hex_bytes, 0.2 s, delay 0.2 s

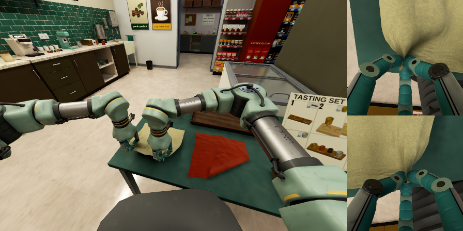R -54 457 294, 0 100 -1, 55 -1 -84, 1, tips 0 -6 148, 9 7 148, -7 6 149. L -202 455 337, 1 100 0, 92 -1 40, 0, tips 0 6 148, 9 -7 149, -5 -3 147. Base. Head -5 38. Camera 523, 0 62 79, 100 0 0

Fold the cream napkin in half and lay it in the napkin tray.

84D7BD7647FD8017F2FF68007F480280080080080080080084484376B800800800FFB800800800800800800800800800800800800800800
